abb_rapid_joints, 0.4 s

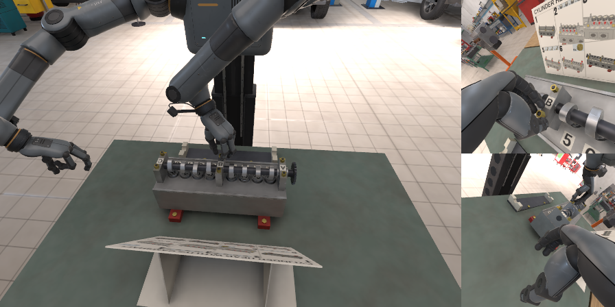R joints 40 72 -66 49 -52 88 43, 474 -461 184, 1 0 -100, -34 94 0, 72, tips 17 2 124, 28 91 125, 6 91 125, -13 40 67. L joints 105 13 -115 97 -95 80 -21, 391 -5 199, 0 0 -100, -56 -83 0, 17, tips 16 -30 123, 25 -63 125, 6 -64 125, -13 -42 60. Torso joints 831. Base. Camera 912 87 704, -72 -8 -69, -9 100 -2
T_ROB_R: MoveAbsJ [39.8,71.9,-65.5,48.7,-51.5,88.0,43.5], vmax, fine, tool0;
T_ROB_R: g_MoveTo 72.2;
T_ROB_R: Set_thumb [16.6,2.3,123.8];
T_ROB_R: Set_index [27.6,90.9,124.7];
T_ROB_R: Set_middle [5.6,91.0,124.6];
T_ROB_R: Set_ring [-13.1,40.1,66.9];
T_ROB_L: MoveAbsJ [105.5,13.1,-114.9,96.9,-95.1,80.1,-20.6], vmax, fine, tool0;
T_ROB_L: g_MoveTo 16.7;
T_ROB_L: Set_thumb [16.4,-30.4,123.1];
T_ROB_L: Set_index [25.0,-63.0,124.6];
T_ROB_L: Set_middle [5.6,-64.0,124.6];
T_ROB_L: Set_ring [-13.4,-42.0,60.5];
Set_torso [830.6];
Set_base [0.0,0.0,0.0];

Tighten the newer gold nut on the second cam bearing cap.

T_ROB_R: g_MoveTo 71.8;
T_ROB_R: Set_thumb [16.7,2.6,123.7];
T_ROB_R: Set_index [28.0,90.8,124.6];
T_ROB_R: Set_middle [5.6,90.7,124.5];
T_ROB_R: Set_ring [-13.2,40.0,66.4];
T_ROB_L: MoveAbsJ [95.5,13.9,-111.6,79.3,-73.9,90.1,3.0], vmax, fine, tool0;
T_ROB_L: g_MoveTo 18.7;
T_ROB_L: Set_thumb [16.3,-30.0,123.2];
T_ROB_L: Set_index [24.9,-64.2,124.6];
T_ROB_L: Set_middle [5.6,-64.6,124.6];
T_ROB_L: Set_ring [-13.3,-40.5,66.6];
